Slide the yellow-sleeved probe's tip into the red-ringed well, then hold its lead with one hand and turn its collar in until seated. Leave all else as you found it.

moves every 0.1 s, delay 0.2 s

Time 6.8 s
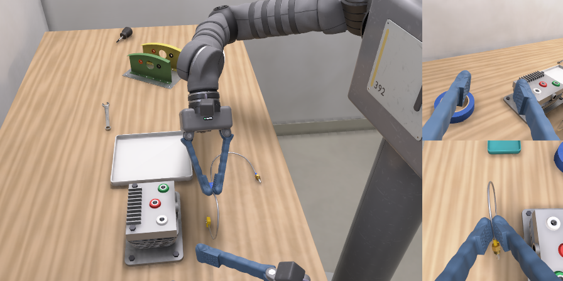C541 R496652384509573432403491477001e506621509 L487635331413517547549508587060e618608264

R487492504474495502500
R487491504475495502500
R487491504474495502500
R487491504474495503500
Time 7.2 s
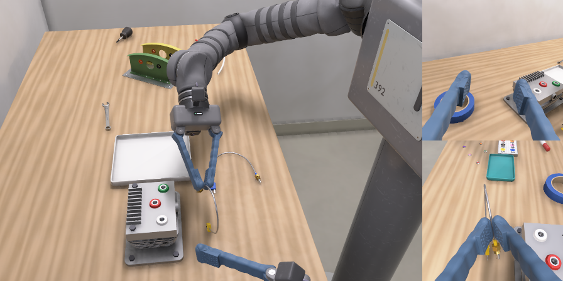C541 R492650385513551415405482475001e515630517 L487635331413517547549508587060e618608264

R487491504474495503500
R486492504475495502500 L503504511500503499500
R484493504477495501500 L508512531500509497500
R480495503481496499500 L513519551500515495500
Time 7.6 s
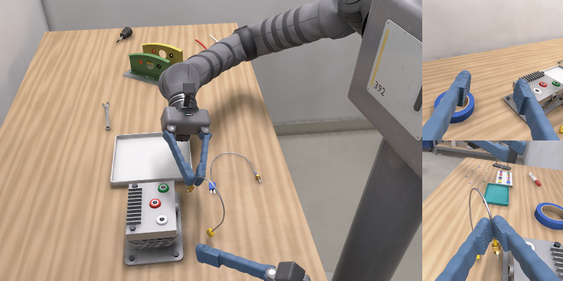C541 R488647387517526405407472476001e522641518 L487635331413517547549508587060e618608264

R473498502486497497500 L516523563500519493500
R467502500492499494500 L518524566500520492500e464497502
R461506499497499492500 L518525566500521492500
R465506498500500492500 L516522555500518493500
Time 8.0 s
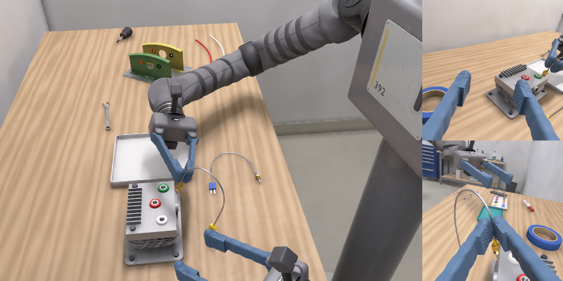C541 R482645388522504403408468478001e525649511 L490640344421520557559505580060e612607264

L511515537
R490502499
hold
hold
